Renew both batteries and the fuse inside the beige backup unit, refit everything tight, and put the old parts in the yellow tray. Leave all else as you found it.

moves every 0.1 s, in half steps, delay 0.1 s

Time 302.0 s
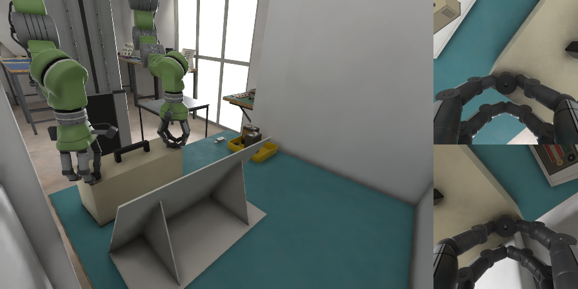C527 R421584362500600501518501402021t518482646i518519646m482506642r482496641e372539419 L468584417500600499400500509020t520518646i518482646m482495642r482505642e433520487

Rt501519492i499473489m500485493r500514493 Lt498481492i501526489m500514493r500486493
Rt500507498i500490497m500495498r500505498 Lt499493498i500509497m500505498r500495498
Rt500499500i500501500m500501500r500499500 L501496509t500501500i500499500m500499500r500501500
R498496504t500499500 Lt500501500i500499500r500501500
R498494504t500498500i500501500m500501500r500499500 L500494507t500501500i500499500m500499500r500501500
R499486503t500498500i500501500m500502500r500498500 L499484503500496500500t500501500i500498500m500498500r500502500
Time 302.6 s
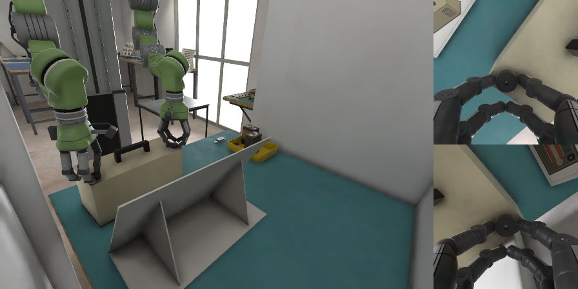C527 R420584362500600500517500402025t517481647i518522647m482508643r482494642e372539419 L468584417500600500400500509025t521521647i518480647m482493642r482507642e433520487

R503474501t500495500i500504500m500508501r500492501 L501470504500488500500t499504499i500495500m500492501r500508501
R507454495t501490500i500510499m500517503r500481503 L506448523500478500500t498511499i500489500m500482503r500518503
R512436489t501485500i500515500m500523504r500475504 L512434545500468500500t498515499i500485500m500476504r500524504
R520428484t501483500i500518500m500525503r500474503 L520432564500464500500t499517500i500482500m500475503r500525503
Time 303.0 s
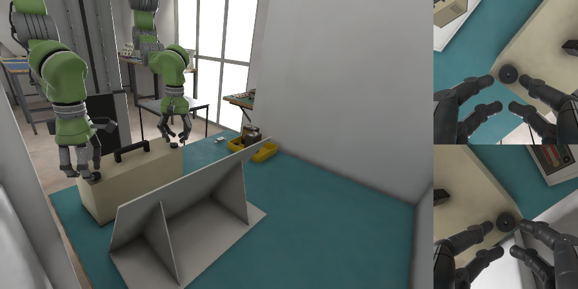C527 R421579361500600500517500402035t518475647i518526647m482515644r482487643e373538418 L469578419500600499400500501035t520526647i518475647m482486643r482515643e433518489

R524432481t500482500i500518500m500523501r500476502 L522440570501466502500t500516500i500481500m500476501r500524501
R520450484m500517500r500482501 L518456558503474501500t500511500m500482500r500517500
R512468489i500506500r500489500 L511472536503482501500i500493500r500511500
R504484495m500505500 L504486517m500495500
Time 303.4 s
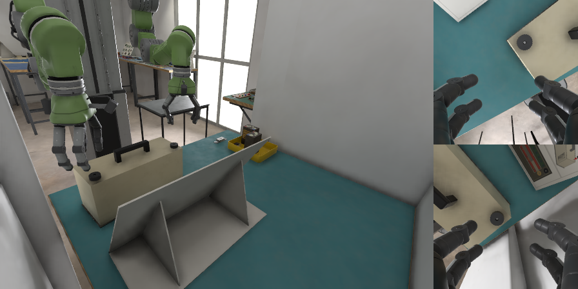C527 R425566357500600500517500402076t518454647i518546647m482543647r482457647e378531412 L472566432500600499402500478075t519546647i518454647m482457647r482543646e431515497

hold
hold
hold
hold
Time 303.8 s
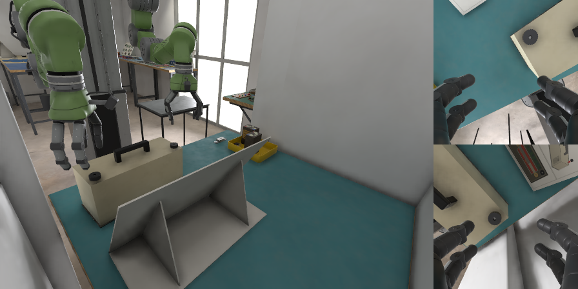C527 R426564356500600500517501402080t518452647i518548647m482547647r482452647e379529411 L473564433500600500403500474079t519547646i518452647m482452647r482548647e431514497

hold
hold
hold
hold
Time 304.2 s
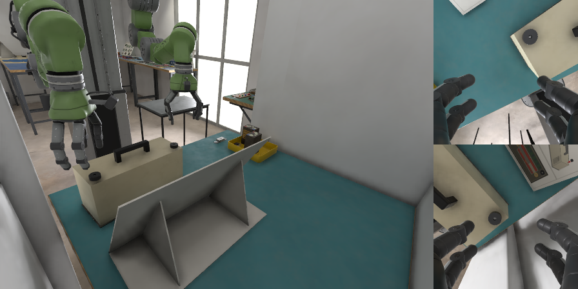C527 R426564357500600500517500402080t518452647i518548647m482547647r482452647e379529411 L473564434500600500403500474079t519547646i518452647m482452647r482548647e431514497

hold
R499498503
hold
hold
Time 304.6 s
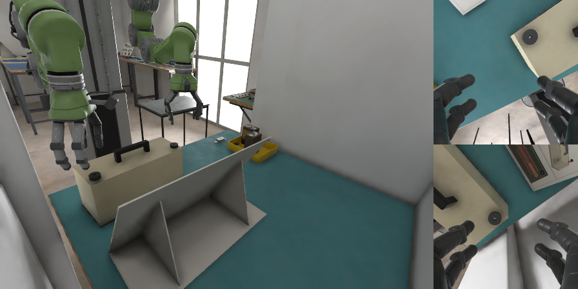C527 R426564357500600500517500402080t518452647i518548647m482547647r482452647e379529411 L473564433500600500403500474079t519547646i518452647m482452647r482548647e431514497

done
